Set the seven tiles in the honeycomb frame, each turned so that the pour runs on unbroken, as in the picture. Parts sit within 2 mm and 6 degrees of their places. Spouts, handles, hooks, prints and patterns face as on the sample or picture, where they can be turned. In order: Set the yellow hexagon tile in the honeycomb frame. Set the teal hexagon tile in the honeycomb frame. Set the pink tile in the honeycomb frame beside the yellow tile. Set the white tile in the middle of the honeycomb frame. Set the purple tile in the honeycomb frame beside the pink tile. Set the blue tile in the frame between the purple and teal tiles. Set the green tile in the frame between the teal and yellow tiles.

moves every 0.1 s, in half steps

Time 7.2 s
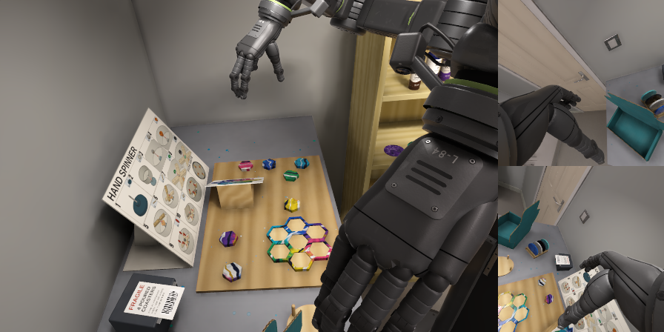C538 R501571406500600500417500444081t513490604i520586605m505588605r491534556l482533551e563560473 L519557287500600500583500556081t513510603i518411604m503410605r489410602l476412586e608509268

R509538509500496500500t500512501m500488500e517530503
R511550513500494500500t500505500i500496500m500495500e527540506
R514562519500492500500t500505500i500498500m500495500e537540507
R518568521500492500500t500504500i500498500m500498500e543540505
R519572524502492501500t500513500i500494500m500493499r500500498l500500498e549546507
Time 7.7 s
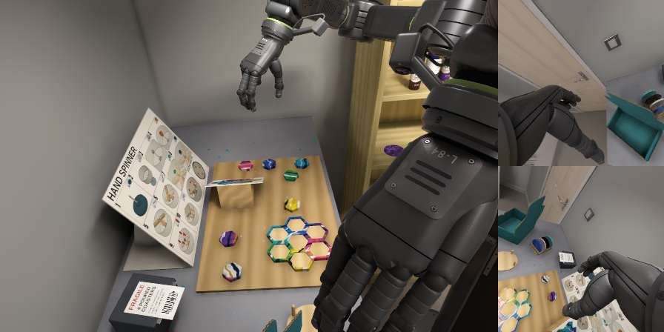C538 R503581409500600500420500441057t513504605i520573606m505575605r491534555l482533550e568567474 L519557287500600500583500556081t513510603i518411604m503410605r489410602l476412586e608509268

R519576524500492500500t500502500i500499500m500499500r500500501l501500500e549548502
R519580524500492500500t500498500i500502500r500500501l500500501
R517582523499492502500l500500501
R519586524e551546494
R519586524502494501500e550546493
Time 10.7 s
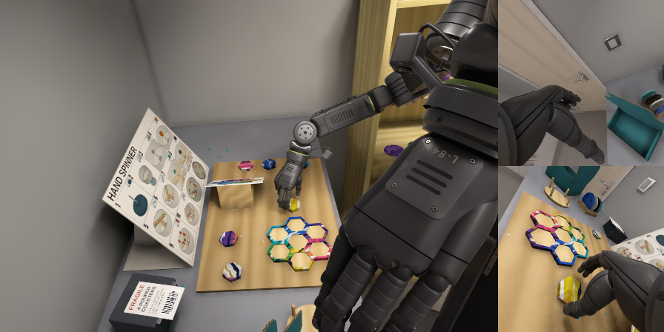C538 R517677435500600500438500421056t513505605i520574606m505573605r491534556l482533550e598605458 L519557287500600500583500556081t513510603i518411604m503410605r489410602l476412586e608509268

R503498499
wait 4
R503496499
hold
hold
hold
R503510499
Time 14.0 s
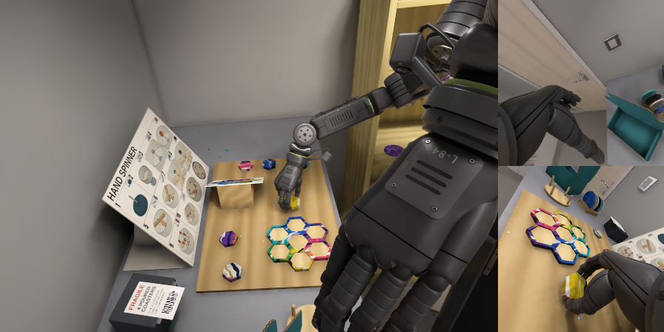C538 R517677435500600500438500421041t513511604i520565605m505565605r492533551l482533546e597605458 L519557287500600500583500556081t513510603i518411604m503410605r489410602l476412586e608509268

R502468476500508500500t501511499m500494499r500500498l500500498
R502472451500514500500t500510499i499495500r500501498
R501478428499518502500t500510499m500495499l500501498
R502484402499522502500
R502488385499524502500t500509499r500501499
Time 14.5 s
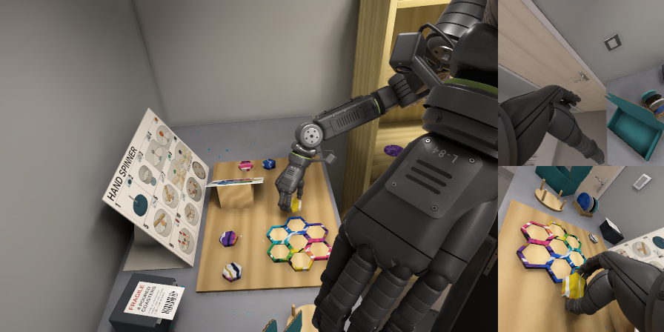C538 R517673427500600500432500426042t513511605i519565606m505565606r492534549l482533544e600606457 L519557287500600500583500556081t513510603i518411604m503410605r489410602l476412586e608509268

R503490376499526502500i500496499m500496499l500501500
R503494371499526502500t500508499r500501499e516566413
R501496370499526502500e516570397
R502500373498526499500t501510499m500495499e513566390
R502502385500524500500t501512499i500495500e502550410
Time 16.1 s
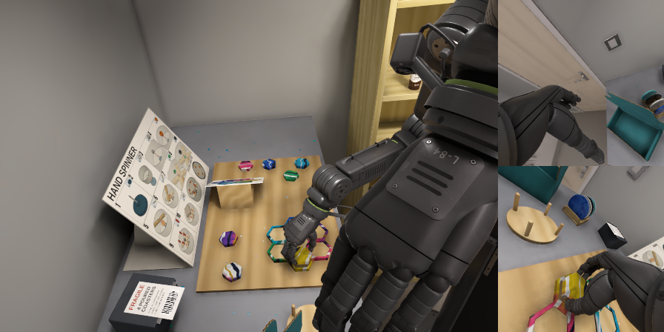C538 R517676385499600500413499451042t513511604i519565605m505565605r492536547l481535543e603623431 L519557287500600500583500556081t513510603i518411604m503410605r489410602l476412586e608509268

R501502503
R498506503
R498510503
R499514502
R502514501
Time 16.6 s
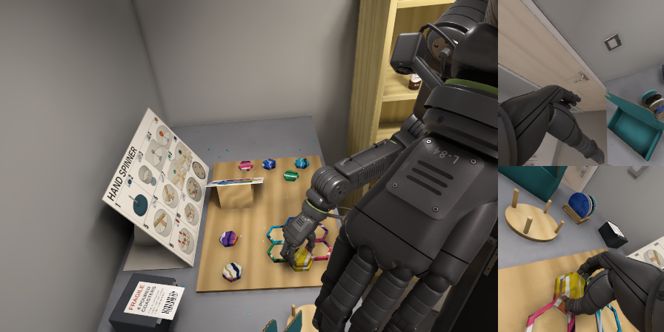C538 R516678385499600500413499451042t513511604i519565605m505565605r492536547l481535543e602623431 L519557287500600500583500556081t513510603i518411604m503410605r489410602l476412586e608509268

R503514499
hold
hold
hold
hold
Rt500508499i500496499m500496499
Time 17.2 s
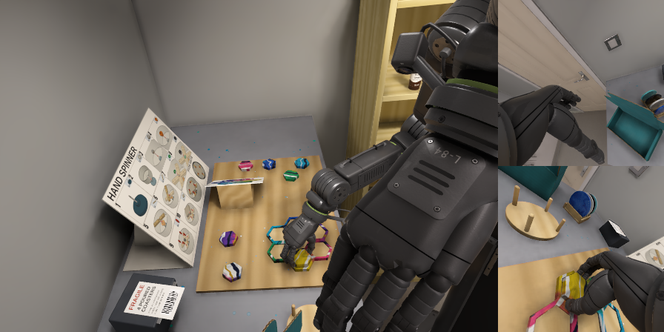C538 R517679385499600500413499451042t513511604i519565605m505565605r492536547l481535543e602623431 L519557287500600500583500556081t513510603i518411604m503410605r489410602l476412586e608509268

R502500501501498498500t500503500i500499500m500499500
Rt500499500i500501500m500501500
Rt500499500i500502500m500502500
R502498501500500500500t500498500i500502500m500502500
R502496501t500498500i500503500m500503500
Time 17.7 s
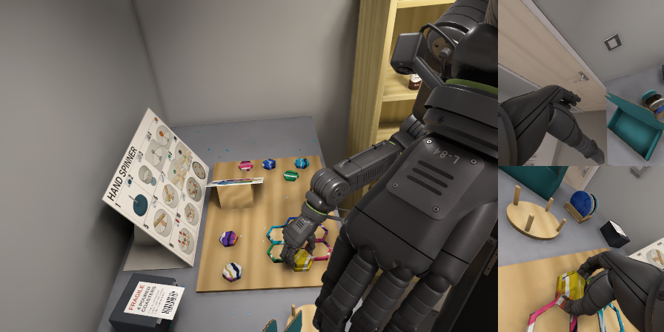C538 R516679385500600500413500450045t513509604i520567605m505566605r492536547l481535543e602623431 L519557287500600500583500556081t513510603i518411604m503410605r489410602l476412586e608509268

R502488501t500495500i500507500m500508500r500499501l500500501
R503482502t500496500l501498502
R505476512500506500500t500498500m500505500r500498505l500499503
R506474526500514500500m500501500r500499504
R509472553500526500500l500500505e526486519
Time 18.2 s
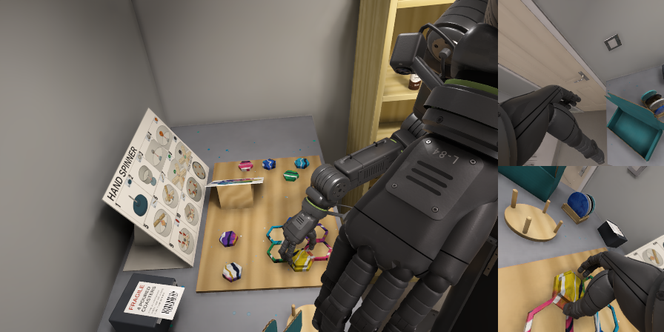C538 R517676387500600500412500453056t513505605i520574605m505574605r492534551l481533545e603623432 L519557287500600500583500556081t513510603i518411604m503410605r489410602l476412586e608509268

R514472578500538500500r499501503e537480525
R519476606500546500500e541470541
R521480624500550500500r500500502e546464544
R521486635502550501500r500500502l501500501
R522490641503550499500e544464536
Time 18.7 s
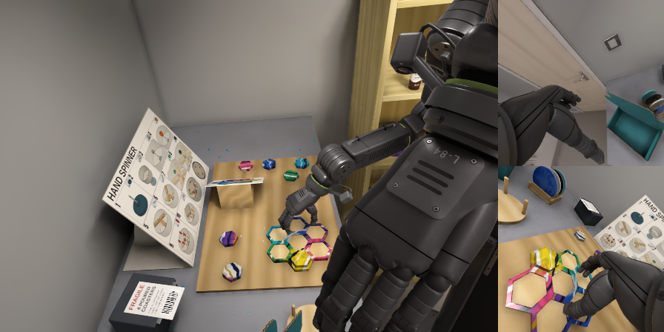C538 R519672407500600500402500480056t513505604i520574605m505574605r492535554l482533549e611617439 L519557287500600500583500556081t513510603i518411604m503410605r489410602l476412586e608509268

R522492641503550499500r500500501e541464534
R522494641502550501500r500499501e536468527
R522496641502550501500e533474518
R522500641502550501500e526472524
R524502642502550501500e519476520
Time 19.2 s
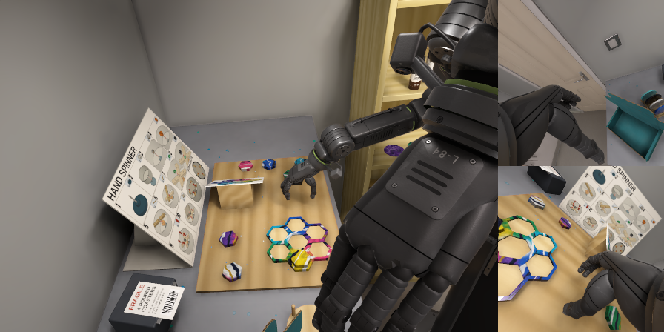C538 R523671435500600500401500515056t513505604i520574605m505574605r492534555l482533550e618611445 L519557287500600500583500556081t513510603i518411604m503410605r489410602l476412586e607509268

R524502642502552501500e515482515
R524502642502552501500e509490505
R522504641502552501500e503498499
R525506640501550498500e494502499
R524508637501550498500e487506499
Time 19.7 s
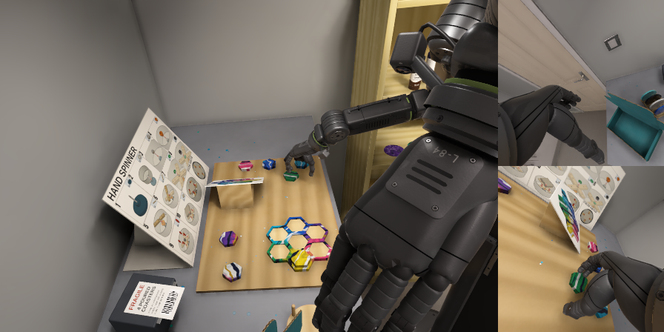C538 R527672464500600500412500548056t513505604i520574605m505574605r492534555l482533550e620608447 L519557287500600500583500556081t513510603i518411604m503410605r489410602l476412586e607509268

R522510625501548498500e480512498
R518512604502544501500e478516495
R515514577502536501500
R511516550502526501500
R508518527
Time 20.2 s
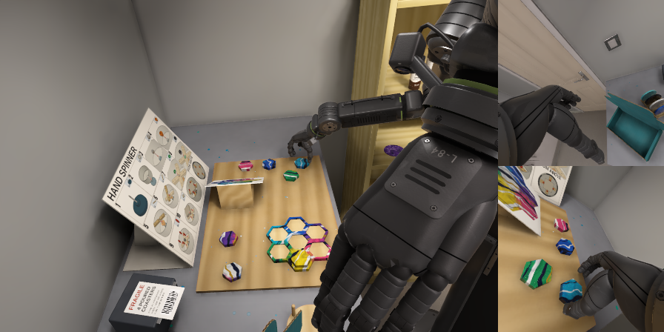C538 R530674484500600500429500571056t513505604i520574605m505574605r492534555l482533550e616610447 L519557287500600500583500556081t513510603i518411604m503410605r489410602l476412586e607509268

R505518512
R503514504
hold
hold
hold
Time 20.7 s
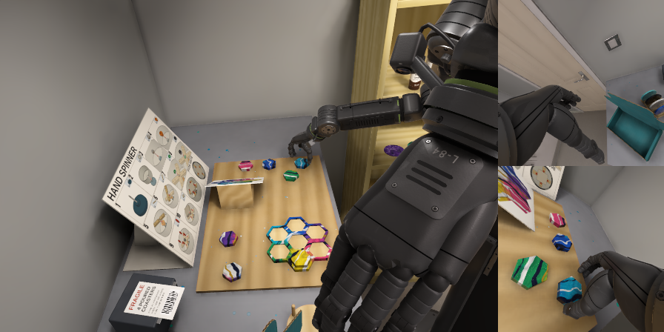C538 R530677486500600500431500573056t513505604i520574605m505574605r492534555l482533550e615611446 L519557287500600500583500556081t513510603i518411604m503410605r489410602l476412586e607509268

hold
R503510499
R504520500
R504524500
R504520500
R503512499
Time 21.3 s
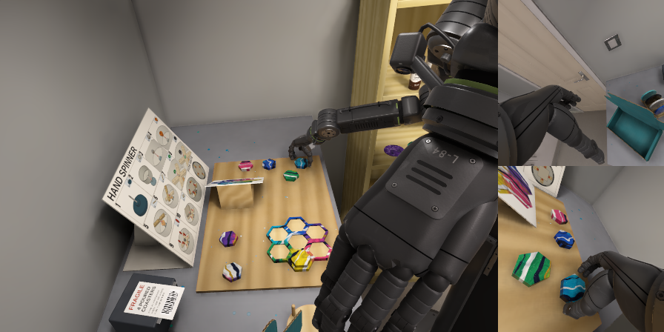C538 R530680486500600500431500573056t513505604i520574605m505574605r492534555l482533550e614612445 L519557287500600500583500556081t513510603i518411604m503410605r489410602l476412586e607509268

R503506499
hold
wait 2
Rt500503500i500497500m500497500
Rt500505500i500495500m500495500
Rt500505500i500495500m500495500
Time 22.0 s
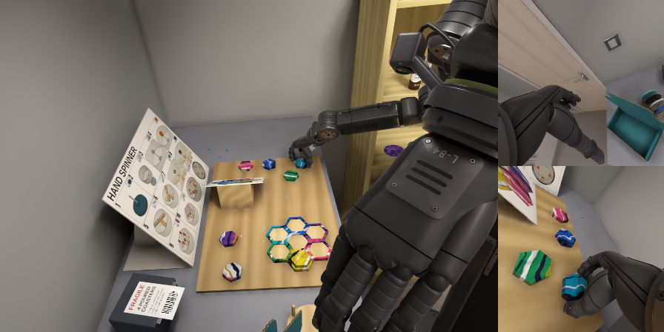C538 R530681486500600500431500573052t513507605i520571605m505571605r492534555l482533550e614612445 L519557287500600500583500556081t513510603i518411604m503410605r489410602l476412586e607509268

Rt500505500i500495500m500495500
Rt500504500i500495500m500495500
Rt500501500i500499500m500499500
Rt500506500i500498500m500498500r500500499l500500499
Rt500513499i500496500m500496499r500500497l500500498
R503496499t501516498i500493500m500494499
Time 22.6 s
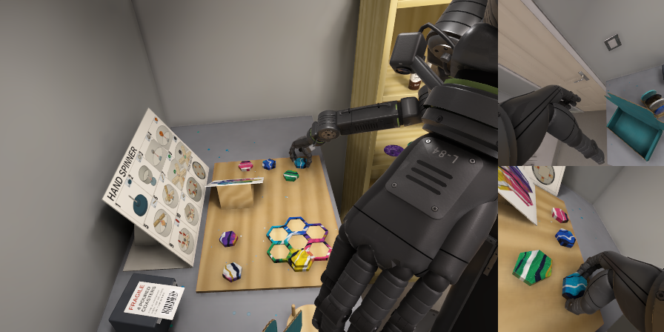C538 R530681486500600500431500573043t513512605i520567605m505567605r492534554l482533549e614612445 L519557287500600500583500556081t513510603i518411604m503410605r489410602l476412586e607509268

R503490499t501514498i499493499m500493498l501500498
R503480499t501515497i499490499m500491498r500500498l501500498
R503470499r500500498
R503466499i500491499r500500498l500500498
R501466494500494500500
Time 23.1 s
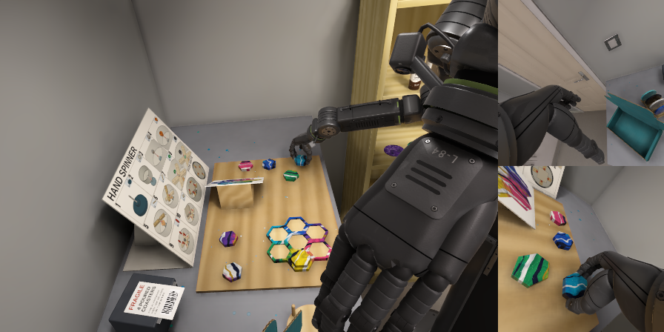C538 R530677486500600500431500573041t513512604i520566606m506566605r492534551l483533546e615611446 L519557287500600500583500556081t513510603i518411604m503410605r489410602l476412586e607509268

R500470488500486500500t501514498i499493499m500493499r500500498l500500498
R495472476500474500500t501513498i499494499m499494499r500500498
R490478465500462500500t501512499r500501498l500501498
R487482454500454500500t501511499
R484486446500450500500i500494499r500501499
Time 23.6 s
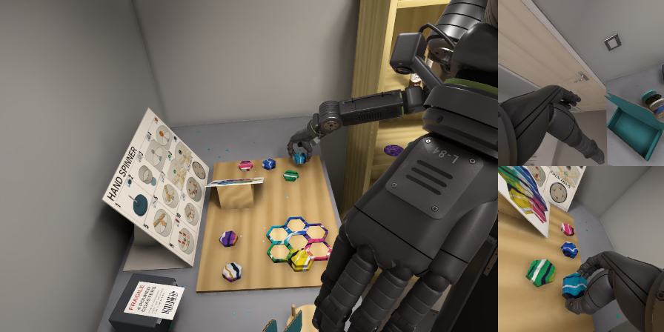C538 R529673481501600501419500559042t513512605i520566605m505566605r492534548l482534544e618606450 L519557287500600500583500556081t513510603i518411604m503410605r489410602l476412586e607509268

R483488440497448501500m500495499r500501499l500501499
R481492439497448501500t501512499
R481492439497448501500
R483496440499448502500
R484496438499448502500r499501499
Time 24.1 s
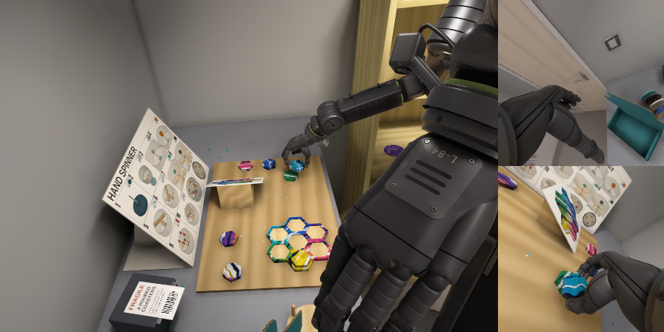C538 R525671469500600501404500527042t513512605i520566605m505566605r492535548l482535543e616598458 L519557287500600500583500556081t513510603i518411604m503410605r489410602l476412586e607509268

R482498437499448502500
R482496437498448499500e465470533
R482498437498450499500e467484523
R482498437498450499500e468496512
R482498437500448500500e467500509
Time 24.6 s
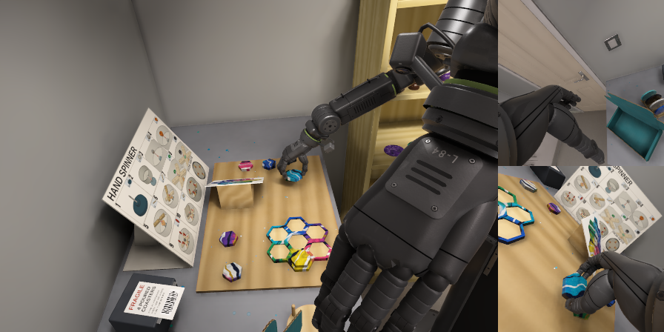C538 R521671456501600500400501492042t513512605i520566605m505566605r491536547l482535543e610593464 L519557287500600500583500556081t513510603i518411604m503410605r489410602l476412586e607509268

R481498439499448502500e462498511
R481498439499448502500e460500510
R481498439499448502500e456502510
R481498439500448500500e450498511
R481500439500448500500
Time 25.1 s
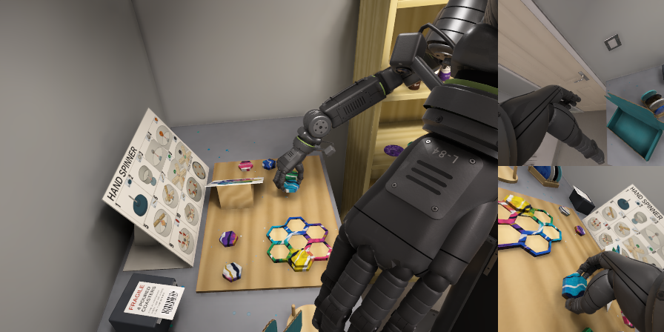C538 R517671444500600500410500457042t513512605i520566605m505566605r491536547l482535543e602594466 L519557287500600500583500556081t513510603i518411604m503410605r489410602l476412586e608509268

R481500439500450500500
R481500439498450499500
R482498437498448499500
R482498437498448499500
R482498437499448502500
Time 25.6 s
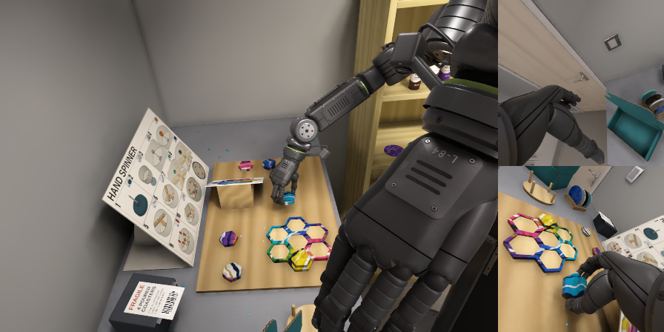C538 R513672432501600500431501428042t513512605i520566605m505566605r491536547l482535543e590592468 L519557287500600500583500556081t513510603i518411604m503410605r489410602l476412586e608509268

R481498439499448502500
R481500439500448500500
R481500439500450500500
R481500439500450500500
R481502439500450500500
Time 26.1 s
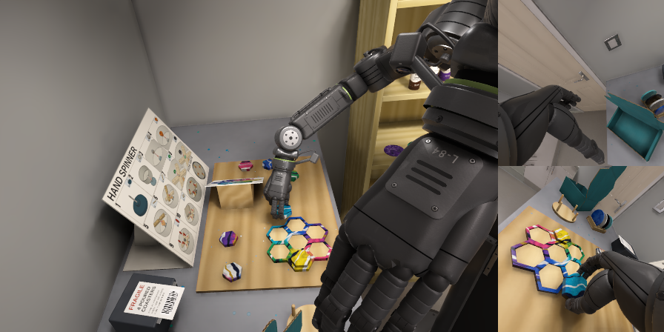C538 R509672420500600500460500408042t513512605i520566605m505566605r491536547l482535543e578595465 L519557287500600500583500556081t513510603i518411604m503410605r489410602l476412586e608509268

R481502439500448500500
R484504446500450500500
R487504454498456499500
R492506466498466499500
R495508476500476500500
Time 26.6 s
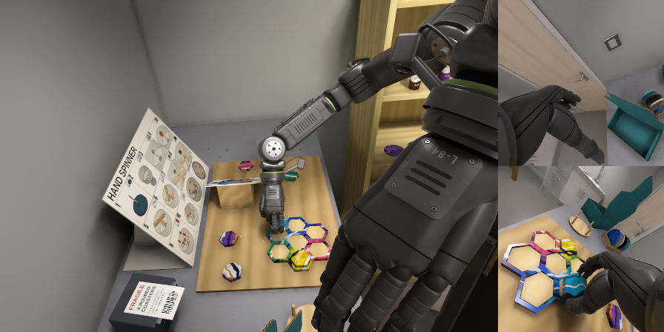C538 R505673409500600500492500400042t513512605i520566605m505566605r491536547l482535543e566599458 L519557287500600500583500556081t513510603i518411604m503410605r489410602l476412586e608509268

R501514487500486500500
R501516494
R504512497
R503506499
hold
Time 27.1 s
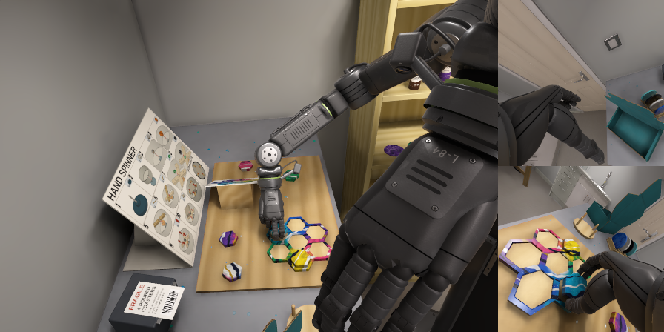C538 R505676408501600500498500400042t513512605i520566605m505566605r491536547l482535543e564601455 L519557287500600500583500556081t513510603i518411604m503410605r489410602l476412586e608509268

hold
hold
R503506499
R503512499
R501516498
R500516500
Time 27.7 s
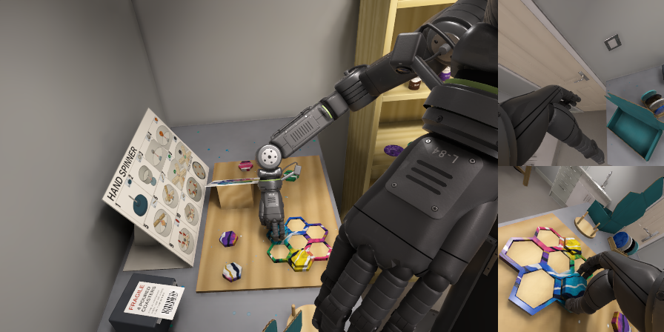C538 R505678408501600500498500400042t513512605i520566605m505566605r491536547l482535543e564602454 L519557287500600500583500556081t513510603i518411604m503410605r489410602l476412586e608509268

hold
hold
hold
Rt501513498i499494499m501495499
hold
hold
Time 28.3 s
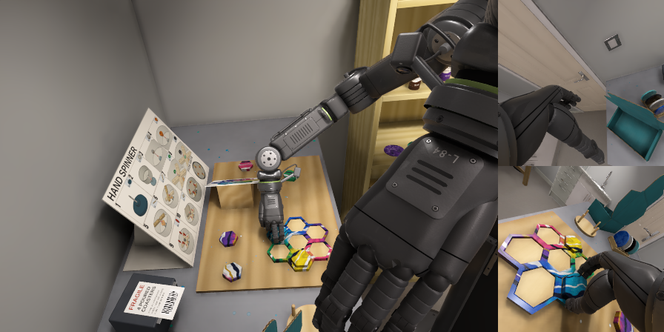C538 R504679408500600500498500400041t513512605i520566605m506566605r491536547l482535543e564603453 L519557287500600500583500556081t513510603i518411604m503410605r489410602l476412586e608509268

R504500500t500507500i500497500m500497500
R504500500500498500500t499500500i501500500m499500500
Rt500499500i500501500m499501500
Rt500499500i500502500m500502500
R502498501t500498500i500502500m500503500
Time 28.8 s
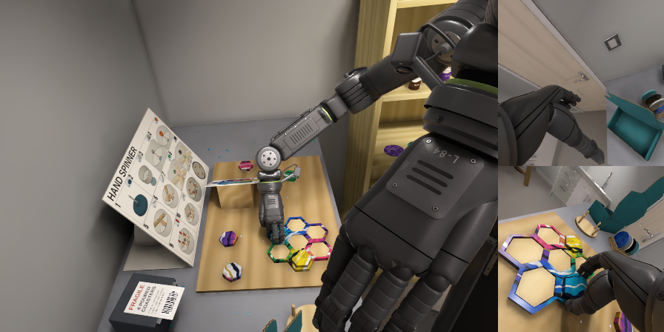C538 R504679408500600500499500400045t513510605i520567605m505567605r491536547l482535543e564603453 L519557287500600500583500556081t513510603i518411604m503410605r489410602l476412586e608509268

R503494499t500497500i500503500m500503500
R503488499t500494499i500507500m500507500r500499503l500499503
R503480499t500496499
R502474505502506501500t500498500i500503500r500499506l501498505
R499468513502514501500m500501500r500499504l500500503
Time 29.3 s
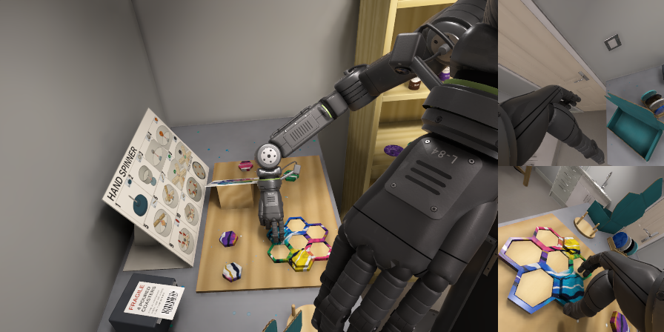C538 R504676408500600500497500400056t513505604i520574605m505574605r491535551l482533547e564601455 L519557287500600500583500556081t513510603i518411604m503410605r489410602l476412586e608509268

R496462528500528500500r500500503
R491456541500540500500r500500502l500500501
R488450555500548500500
R486444563499550502500l501500501
R484442569499552502500r500500501
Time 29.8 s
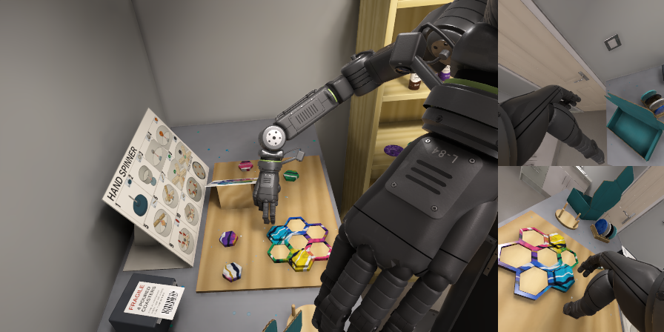C538 R502667417500600500469500405056t513505605i520574605m505574605r491534554l482534549e569595462 L519557287500600500583500556081t513510603i518411604m503410605r489410602l476412586e608509268

R483440571499552502500l500500501
R482442573502552501500e532458534
R482444573502552501500r500499501e530462528
R482450573502552501500e528466524
R482458573500552500500e529474518
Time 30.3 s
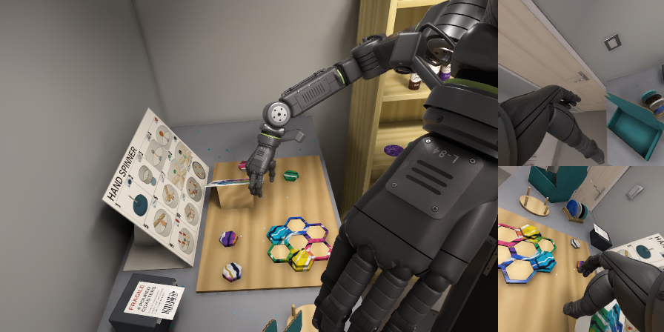C538 R497657432500600500437500422056t513505605i520574605m505574605r491534555l481533549e577587469 L519557287500600500583500556081t513510603i518411604m503410605r489410602l476412586e608509268

R483470571500552500500
R483480571500552500500
R483490571502552501500
R482500573502552501500
R482508573502552501500
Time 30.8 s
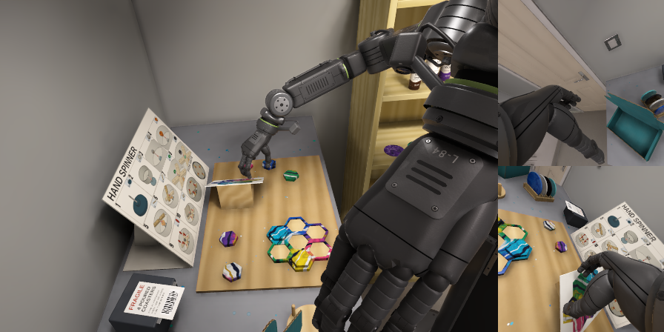C538 R493654446500600500414500449056t513505605i520574605m505574605r491533556l481533549e581585471 L519557287500600500583500556081t513510603i518411604m503410605r489410602l476412586e608509268

R482516573500552500500
R483520571499552502500
R483526571502552501500
R483528571502552501500
R483532571502552501500
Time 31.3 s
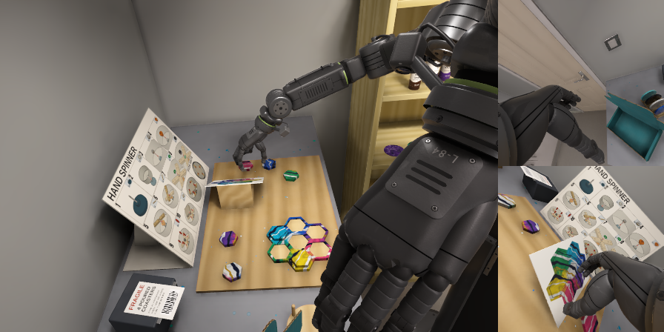C538 R489659461500600500401500483056t513505605i520574605m505574605r491533556l481533549e582588469 L519557287500600500583500556081t513510603i518411604m503410605r489410602l476412586e608509268

R482532573502552501500
R482534573502552501500
R482536573502552501500
R483536571502552501500
R483536571502552501500
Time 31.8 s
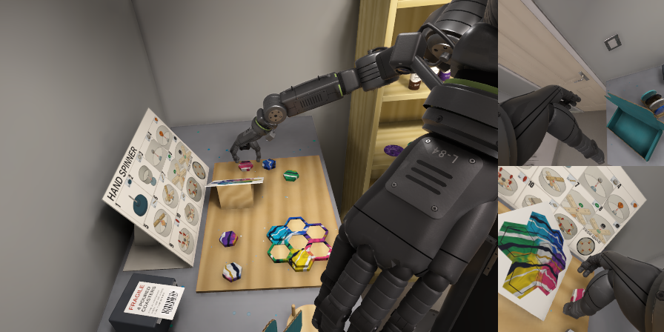C538 R485666476500600500402500519056t513505605i520574605m505574605r491533556l481533549e578595465 L519557287500600500583500556081t513510603i518411604m503410605r489410602l476412586e608509268

R484536569500552500500
R486534563500550500500
R487534552502546501500
R490532538503536499500
R495530525503526499500
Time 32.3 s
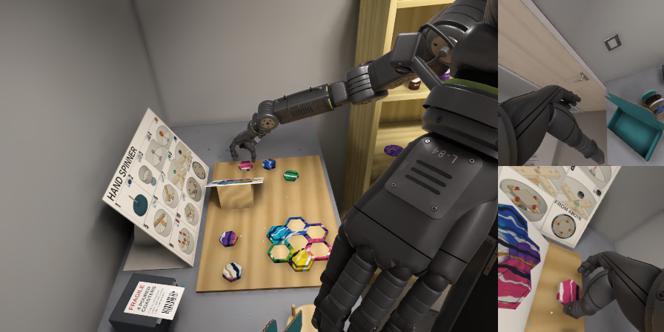C538 R482672486500600500412500547056t513505605i520574605m505574605r491533556l481533549e570601458 L519557287500600500583500556081t513510603i518411604m503410605r489410602l476412586e608509268

R498526512
R502522505
R502514501
hold
R503500499
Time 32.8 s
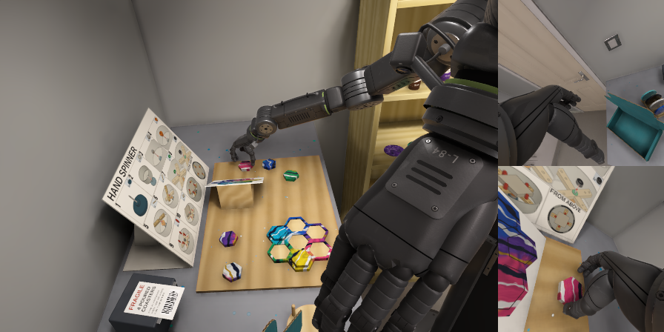C538 R481677488500600500415500552056t513505605i520574605m505574605r491533556l481533549e567603455 L519557287500600500583500556081t513510603i518411604m503410605r489410602l476412586e608509268

hold
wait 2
R504508500
R506518501500502500500
R506522501
R504520500
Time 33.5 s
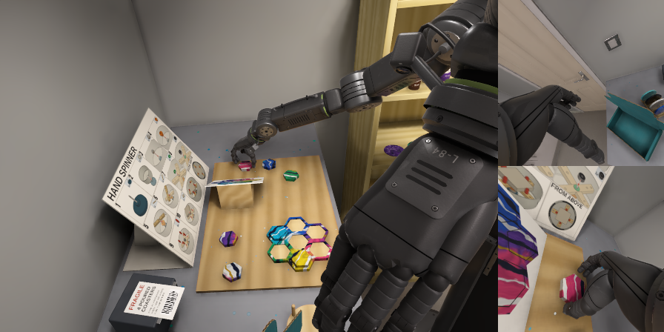C538 R482680488500600500415500553056t513505605i520574605m505574605r491533556l481533549e566604453 L519557287500600500583500556081t513510603i518411604m503410605r489410602l476412586e608509268

hold
hold
R503500499
hold
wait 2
Rt500504500i500494500m500495501l501499501
